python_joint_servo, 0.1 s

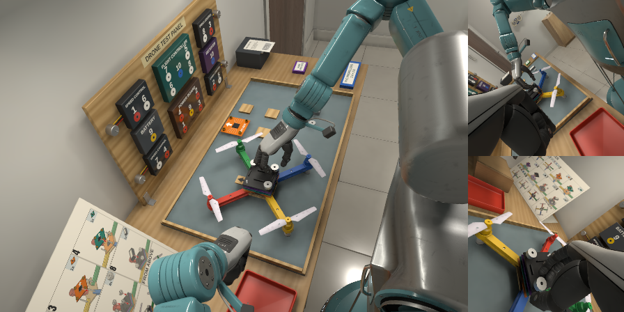R joints 149 41 -140 132 69 -27 53, 458 -120 103, 0 0 -100, 68 73 -1, 30, tips 15 24 125, 24 69 125, 6 69 126. L joints 136 71 -107 128 124 -61 -33, 396 194 183, 0 0 -100, -8 100 0, 0, tips 21 -44 80, 17 -47 124, 6 -43 74. Torso joints 170. Base. Camera 234 378 778, 38 -54 -75, -88 -47 -11
right.servo_j([2.594, 0.710, -2.448, 2.308, 1.211, -0.472, 0.928])
right.gripper.move(0.030)
right.move_thumb(0.015, 0.024, 0.125)
right.move_index(0.024, 0.069, 0.125)
right.move_middle(0.006, 0.069, 0.126)
left.servo_j([2.370, 1.233, -1.866, 2.238, 2.170, -1.068, -0.577])
left.gripper.move(0.000)
left.move_thumb(0.021, -0.044, 0.080)
left.move_index(0.017, -0.047, 0.124)
left.move_middle(0.006, -0.043, 0.074)
torso.move(0.170)
base.move(0.000, 0.000, 0.000)

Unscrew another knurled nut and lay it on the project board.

right.servo_j([2.439, 0.752, -2.233, 2.378, 1.030, -0.832, 1.339])
left.servo_j([2.369, 1.234, -1.867, 2.239, 2.169, -1.067, -0.578])
left.move_thumb(0.022, -0.044, 0.080)
left.move_index(0.017, -0.048, 0.125)
